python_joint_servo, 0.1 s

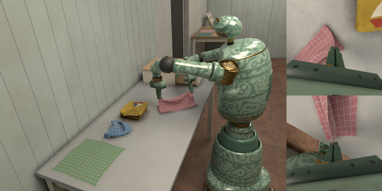R joints 80 26 -78 120 121 -105 86, 345 -19 876, -23 24 -94, 58 -74 -33, 2. L joints 117 22 -121 88 132 -85 156, 538 135 876, -5 7 -100, 95 -29 -7, 2. Torso joints 248. Base. Camera -20 1388 1558, 43 -79 -43, -89 -44 -9
right.servo_j([1.399, 0.455, -1.364, 2.099, 2.106, -1.837, 1.506])
right.gripper.move(0.002)
left.servo_j([2.043, 0.379, -2.110, 1.528, 2.301, -1.475, 2.716])
left.gripper.move(0.002)
torso.move(0.248)
base.move(0.000, 0.000, 0.000)

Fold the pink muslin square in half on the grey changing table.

right.servo_j([1.302, 0.511, -1.303, 2.056, 2.098, -1.822, 1.383])
right.gripper.move(0.000)
left.servo_j([1.994, 0.307, -2.114, 1.418, 2.319, -1.485, 2.712])
left.gripper.move(0.005)
